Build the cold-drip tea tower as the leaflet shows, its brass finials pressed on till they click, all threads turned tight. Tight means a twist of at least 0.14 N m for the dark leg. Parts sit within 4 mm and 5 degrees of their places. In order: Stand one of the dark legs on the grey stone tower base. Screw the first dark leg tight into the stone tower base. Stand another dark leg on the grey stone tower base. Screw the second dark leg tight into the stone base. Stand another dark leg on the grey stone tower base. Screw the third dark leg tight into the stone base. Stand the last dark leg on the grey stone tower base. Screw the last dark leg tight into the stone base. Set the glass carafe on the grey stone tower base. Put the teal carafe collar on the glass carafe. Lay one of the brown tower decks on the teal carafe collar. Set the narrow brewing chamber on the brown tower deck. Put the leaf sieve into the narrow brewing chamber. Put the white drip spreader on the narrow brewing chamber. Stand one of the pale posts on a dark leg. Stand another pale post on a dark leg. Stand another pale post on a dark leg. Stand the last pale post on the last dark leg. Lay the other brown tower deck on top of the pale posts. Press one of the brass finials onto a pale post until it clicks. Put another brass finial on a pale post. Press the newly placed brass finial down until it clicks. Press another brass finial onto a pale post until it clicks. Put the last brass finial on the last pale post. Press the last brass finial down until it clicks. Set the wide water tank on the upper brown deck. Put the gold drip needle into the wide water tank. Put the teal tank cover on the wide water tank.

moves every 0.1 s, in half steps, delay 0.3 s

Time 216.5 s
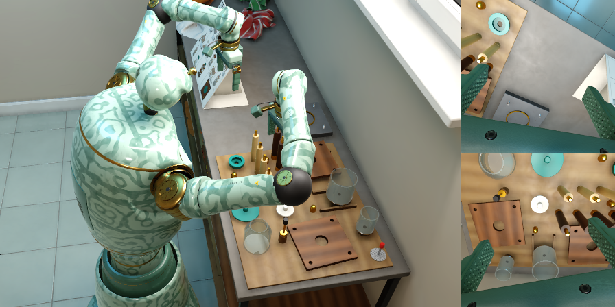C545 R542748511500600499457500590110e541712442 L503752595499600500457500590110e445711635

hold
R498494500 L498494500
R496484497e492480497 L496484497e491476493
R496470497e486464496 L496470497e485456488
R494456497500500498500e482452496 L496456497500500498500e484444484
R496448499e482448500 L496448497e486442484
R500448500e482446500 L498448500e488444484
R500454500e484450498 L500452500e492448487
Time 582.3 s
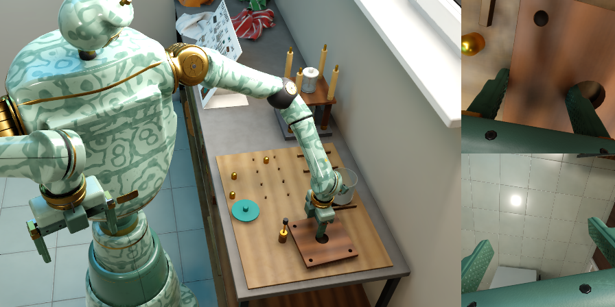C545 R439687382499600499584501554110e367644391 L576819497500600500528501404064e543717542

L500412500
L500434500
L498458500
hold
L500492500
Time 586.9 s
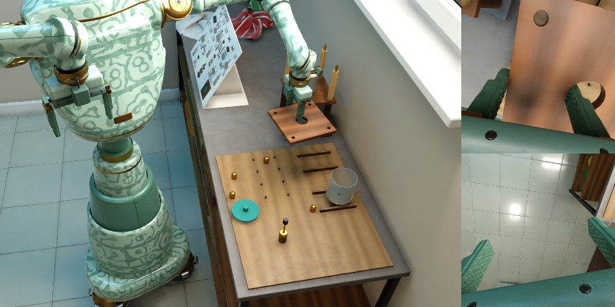C545 R423687461499600499584501554110e352644470 L561769582500600500540500408064e527682640

L498400535500478500500
L496414546500472502500e462446530
L496440554499466502500
L498470560498462500500
L500488562500460500500
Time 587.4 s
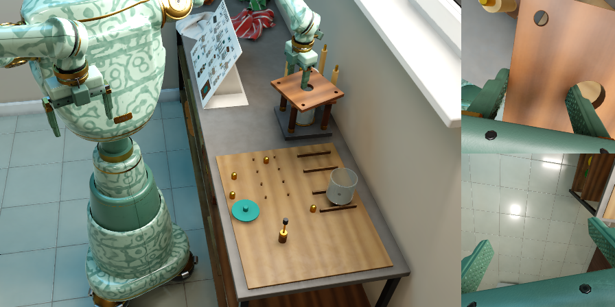C545 R423687461499600499584501554110e352644470 L560742590500600500556500417064e519665648

L502494561500462500500
L504498561500462500500
L506498562500462500500
L509498564500462500500
L508498562500464500500
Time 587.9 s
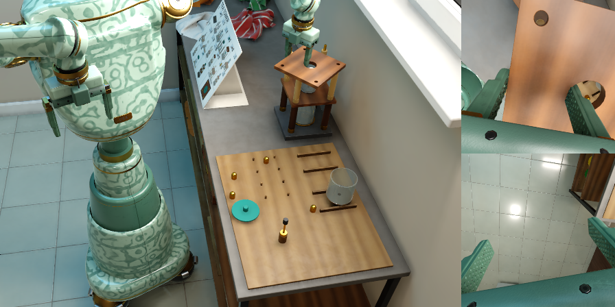C545 R423687461500600499584501554110e352644470 L560736605499600499580500441064e510657653

L510498561501464498500
L511498563502462500500
L511498563500462500500
L511498563500462500500
L513498563500462498500
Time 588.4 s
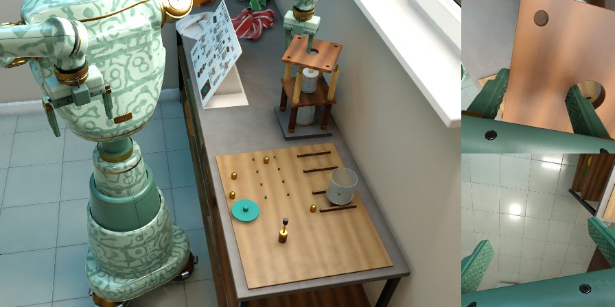C545 R423687461500600499584501554110e352644470 L563736621500600500596500471064e505653655

L517502564501462498500
L527512561502466500500
L535520553500472500500
L533522537500482500500
L525518521501490498500
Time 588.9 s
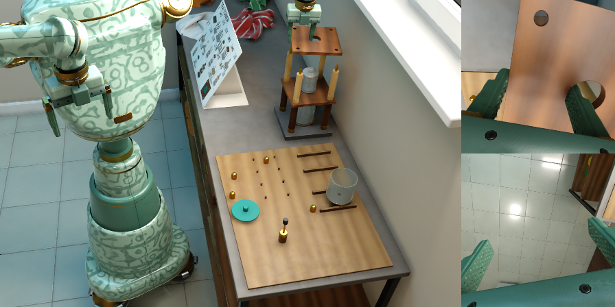C545 R423687461500600499584501554110e352644470 L567737638500600500600500505064e504653656

L512510509
hold
hold
hold
L496498491
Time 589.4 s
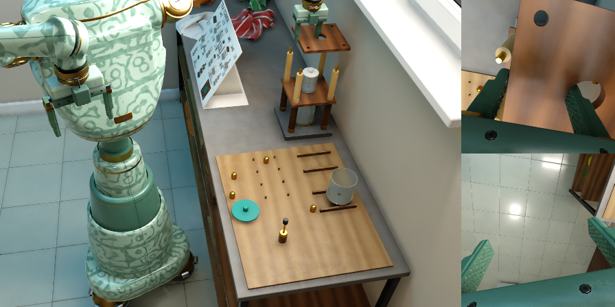C545 R423687461500600499584501554110e352644470 L573741645499600500598501518064e508657655

L492498481
L485500462
L477500448
L475502438
L476502440
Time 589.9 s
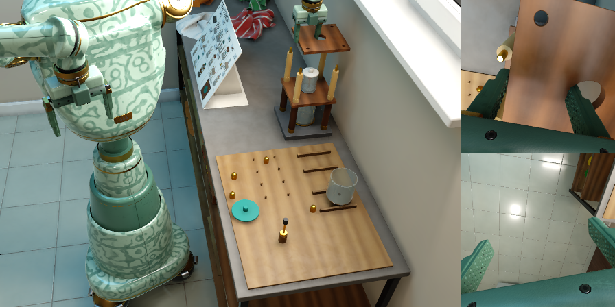C545 R423687461499600499584501554110e352644470 L573741643500600500598500517064e508656655

L481500455
L487500472
L495504489
L497510497
L500514500
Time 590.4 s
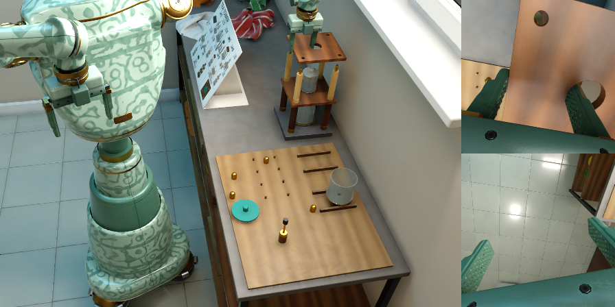C545 R423687461499600499584501554110e352644470 L567742629500600500598500517064e508653653

L500514500
hold
hold
hold
hold
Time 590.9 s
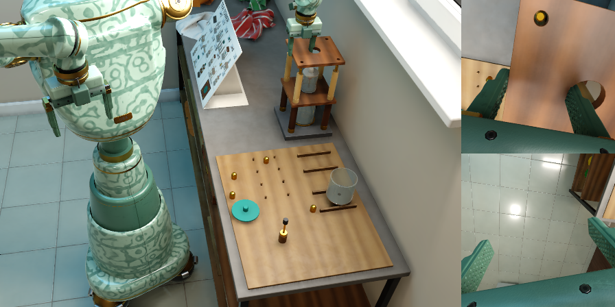C545 R423687461500600499584501554110e352644470 L566746628500600500598500517064e509654653

hold
L500500500
hold
L498504500
L498508500
L500510500
L500510500
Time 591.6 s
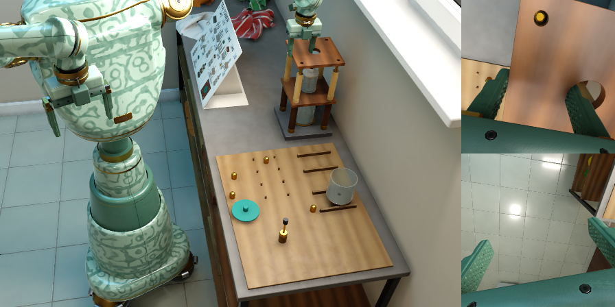C545 R423687461500600499584501554110e352644470 L566746628500600500598500517064e509655653

L498510500
L498510500
L500508500
L500508500
L500508500
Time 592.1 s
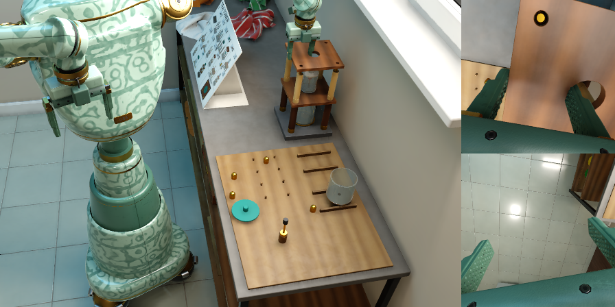C545 R423687461500600499584501554110e352644470 L566749628500600500598500517064e510656653

L498510500
L498510500
L500510500
L500508500
L500508500
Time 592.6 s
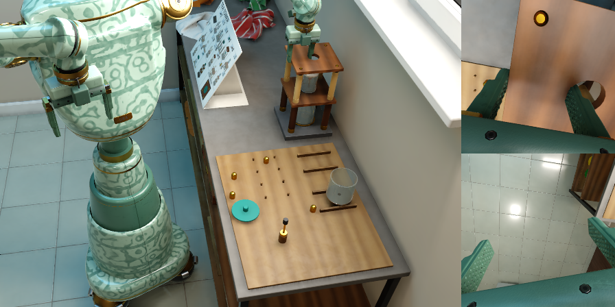C545 R423687461500600499584501554110e352644470 L566752628500600500598500517064e511657652

L498506500
L498504500
L500498500
hold
hold
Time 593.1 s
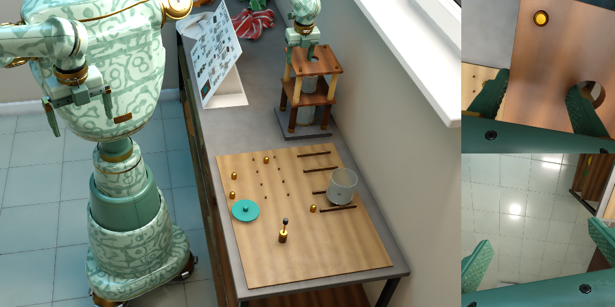C545 R423687461500600499584501554110e352644470 L566754628500600500598500517064e512658652

hold
L498498500
hold
L498500500500500500514
hold
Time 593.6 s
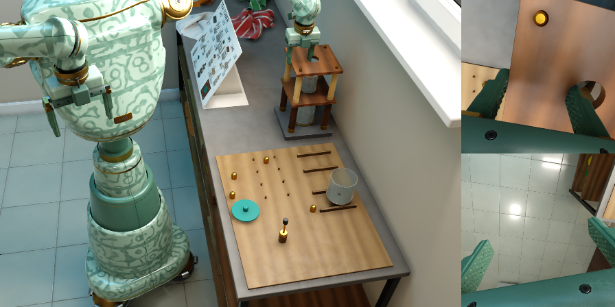C545 R423687461500600499584501554110e352644470 L566754628500600500598500517064e512658652

hold
L500498500
hold
hold
hold
Le497508507
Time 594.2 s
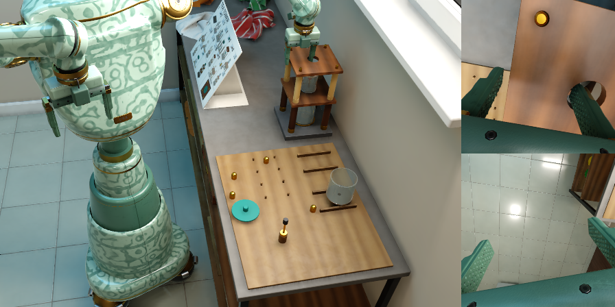C545 R423687461500600499584501554110e352644470 L566754628500600500598500517078e512658652

Le494522518
Le489534525
Le489538525
Le488540526
Le489540523
Le492540518
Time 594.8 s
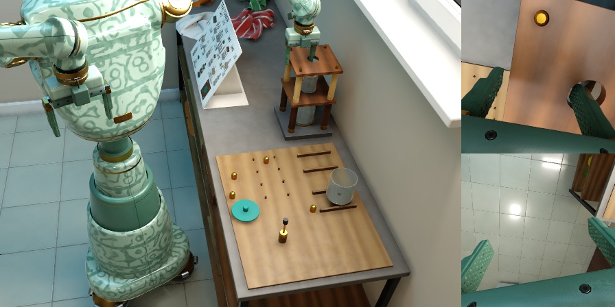C545 R423687461500600499584501554110e352644470 L566754628500600500598500517078e510664657

Le493542516
Le490542517
Le491544514
Le491542512
Le492544510
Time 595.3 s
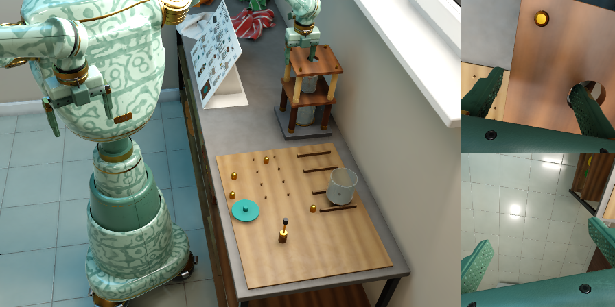C545 R423687461500600499584501554110e352644470 L566754628500600500598500517078e507675662

hold
hold
hold
hold
L500486500e500504500
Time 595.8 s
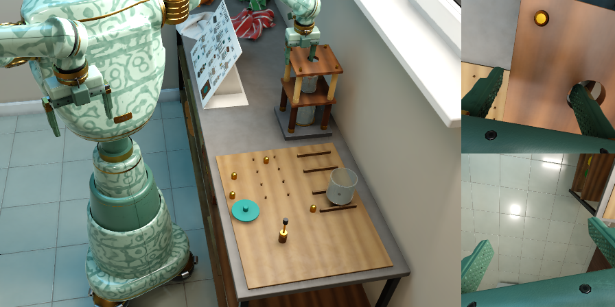C545 R423687461500600499584501554110e352644470 L566754628500600500598500517078e506683664

L498472500e497502503
L497458495500502500500
L495448489498506500500
L491448478496514499500
L485452464494520499496
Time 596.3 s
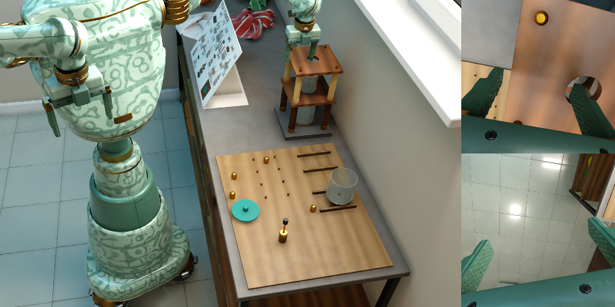C545 R423687461500600499584501554110e352644470 L566749627500600500599500517078e505682664

L478462450490528500500
L476472442488534501492
L475484438488536501500e505512497
L473494437486536501492e511518493
L473506437486536503500
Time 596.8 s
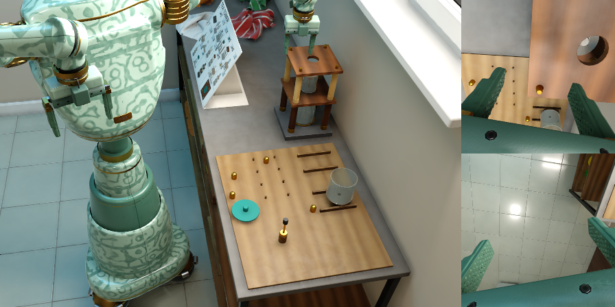C545 R423687461500600499584501554110e352644470 L562738617500600493600500496066e504681665

L473514437486536503491
L471524437489536505500
L471530437489536505493
L471534437489536505500
L471536437487536505500
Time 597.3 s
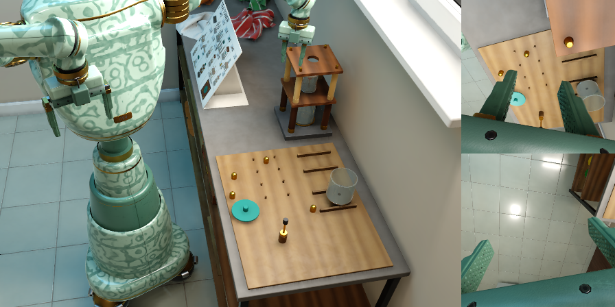C545 R423687461500600499584501554110e352644470 L555740601493598483594500465049e508684662

L471538439487534507500e529516475
L472538441490534509500
L471542439490536509500
L470548441490536509500
L473568447491532506500
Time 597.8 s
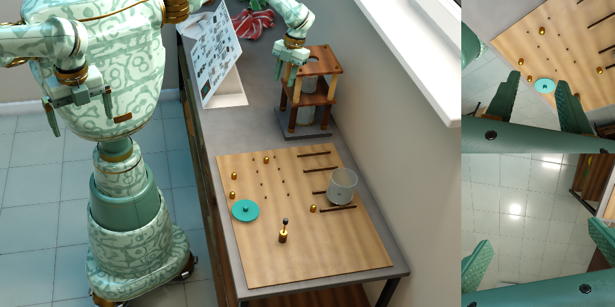C545 R423687461500600499584501554110e352644470 L547750585481595477578501437042e516687655

L477586456493526506500
L485602471497516505500
L492608485499508502500
L497612497498504499500
L500612502
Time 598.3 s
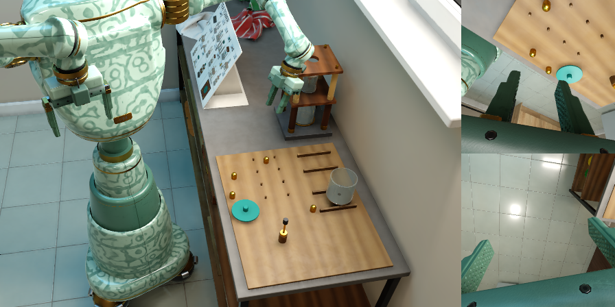C545 R423687461500600499584501554110e352644470 L541769572468592478559501419042e526688641

L500612502
L502610501
L502604501
L501592504
L501568504
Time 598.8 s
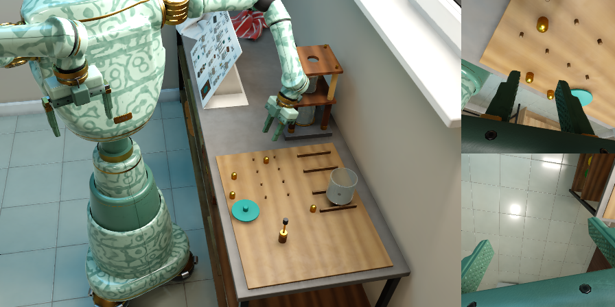C545 R423687461500600499584501554110e352644470 L540798571467592478557500418042e533695626

L500542502
L500518502
L500506500
hold
hold
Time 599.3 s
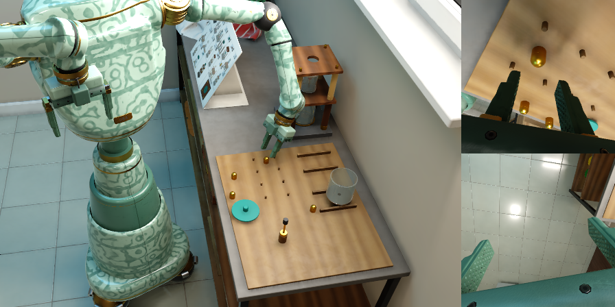C545 R423687461500600499584501554110e352644470 L540814572468592478557500418042e533704618

L497510503
L495524505
L495538503
L497544503
L498538500e491536488
L499526502e492530494
